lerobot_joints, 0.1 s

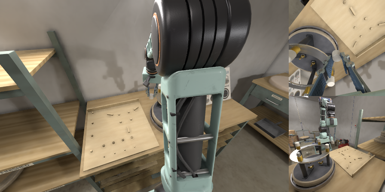R joints -9 12 -22 104 2 51 13, 523 -111 266, 23 -10 -97, 45 89 1, 28. Torso joints 352. Base. Camera 2 108 681, 75 -25 -61, -31 -95 0
{"j1.pos": -8.7, "j2.pos": 12.1, "j3.pos": -22.4, "j4.pos": 103.6, "j5.pos": 2.2, "j6.pos": 50.7, "j7.pos": 12.7, "grip.pos": 20, "t1.pos": 351.8, "forward.pos": 0.0, "left.pos": 0.0, "turn_left.pos": 0.0}

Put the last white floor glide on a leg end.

{"j1.pos": -2.7, "j2.pos": 15.2, "j3.pos": -23.8, "j4.pos": 97.1, "j5.pos": 5.3, "j6.pos": 53.8, "j7.pos": 6.4, "grip.pos": 0, "t1.pos": 351.7, "forward.pos": 0.0, "left.pos": 0.0, "turn_left.pos": 0.0}
